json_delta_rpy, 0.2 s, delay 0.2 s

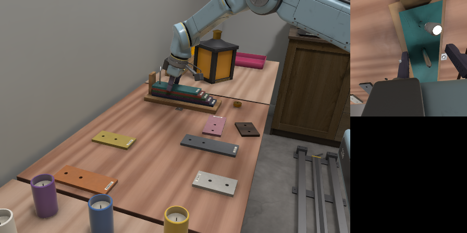R 709 -308 62, 24 0 -97, 0 -100 0, 68. Base. Camera 359 673 459, 28 -85 -44, -94 -34 5

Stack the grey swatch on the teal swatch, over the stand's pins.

{"arm": {"position": {"x": -1.7, "y": 3.8, "z": 13.9}}}
